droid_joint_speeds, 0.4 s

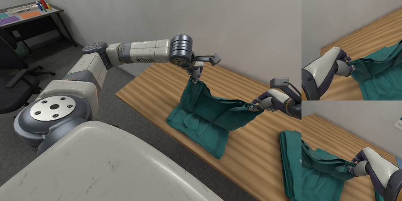R joints 81 49 -79 118 56 -70 77, 545 -112 225, 1 26 -97, 100 2 1, 0, tips 14 41 124, 16 56 125, 7 45 63, -10 43 56, -22 41 51. L joints 71 49 -68 120 52 -76 74, 542 122 224, 2 -26 -97, -100 -2 -1, 0, tips 16 -43 122, 16 -58 125, 6 -45 63, -10 -43 56, -22 -42 51. Torso joints 708. Base. Head 39 54. Camera 107 46 609, 46 37 -81, 63 -78 0

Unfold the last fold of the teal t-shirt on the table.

[0.03, -0.15, 0.04, -0.39, 0.12, 0.07, -0.25, 1.00, 0.000, 0.000, 0.000, 0.000, 0.000, 0.000, 0.000, 0.000, 0.000, 0.000, 0.000, 0.000, 0.000, 0.000, 0.000, 0.06, -0.15, 0.03, -0.39, 0.10, 0.06, -0.25, 1.00, 0.000, 0.000, 0.000, 0.000, 0.000, 0.000, 0.000, 0.000, 0.000, 0.000, 0.000, 0.000, 0.000, 0.000, 0.000, 0.000, 0.000, 0.000, 0.000, 0.00, 0.00]
